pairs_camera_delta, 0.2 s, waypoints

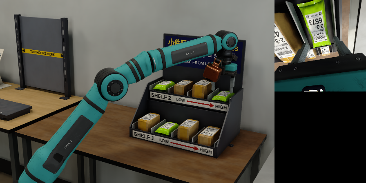R 389 -11 1743, 0 96 29, 86 15 -49, 75. Camera 734, 0 -96 -29

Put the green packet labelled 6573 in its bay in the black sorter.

position x=-16 y=-22 z=-46 rotation rx=+0.0 ry=+0.0 rz=+0.1 grip=+25
